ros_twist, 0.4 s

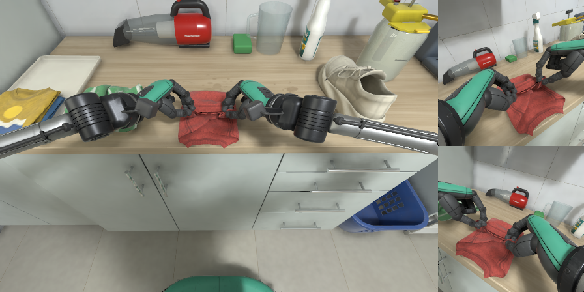R 508 -24 936, 24 51 -83, 91 17 37, 0, tips 16 43 122, 23 56 124, 6 55 124, -10 43 56, -22 42 51. L 508 78 938, 24 -51 -82, -92 16 -37, 0, tips 17 -45 122, 23 -57 125, 6 -53 123, -10 -43 56, -22 -42 51. Base. Head 0 46. Camera 131 0 1294, 61 0 -80, 0 -100 0

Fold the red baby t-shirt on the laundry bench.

right_twist: {linear: {x: -0.019, y: 0.000, z: -0.006}, angular: {x: 0.00, y: -0.04, z: 0.01}}
right_gripper: {position: 0.000}
right_thumb: {thumb_x: 0.000, thumb_y: 0.000, thumb_z: 0.000}
right_index: {index_x: 0.000, index_y: 0.000, index_z: 0.000}
right_middle: {middle_x: 0.000, middle_y: 0.000, middle_z: 0.000}
right_ring: {ring_x: 0.000, ring_y: 0.000, ring_z: 0.000}
right_little: {little_x: 0.000, little_y: 0.000, little_z: 0.000}
left_twist: {linear: {x: -0.020, y: 0.000, z: -0.005}, angular: {x: 0.00, y: -0.05, z: 0.00}}
left_gripper: {position: 0.000}
left_thumb: {thumb_x: 0.000, thumb_y: 0.000, thumb_z: 0.000}
left_index: {index_x: 0.000, index_y: 0.000, index_z: 0.000}
left_middle: {middle_x: 0.000, middle_y: 0.000, middle_z: 0.000}
left_ring: {ring_x: 0.000, ring_y: 0.000, ring_z: 0.000}
left_little: {little_x: 0.000, little_y: 0.000, little_z: 0.000}
cmd_vel: {linear: {x: 0.000, y: 0.000}, angular: {z: 0.000}}
head: {pan: 0.00, tilt: 0.00}
